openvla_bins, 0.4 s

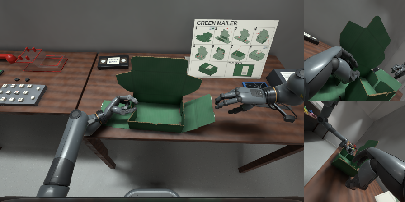R 299 29 609, -52 43 73, -84 -39 -37, 61, tips 17 10 123, 27 87 125, 6 87 124, -13 40 67. L -78 24 674, 99 12 10, -8 94 -33, 12, tips 19 -35 122, 25 -61 124, 6 -66 124, -13 -41 61. Base. Head 0 54. Camera 638, 0 -58 -81

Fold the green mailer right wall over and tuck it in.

112 141 147 131 105 144 125 128 134 127 128 125 128 128 126 128 128 128 127 128 128 128 128 128 128 37 128 128 128 128 128 128 128 128 128 128 128 128 128 128 128 128 128
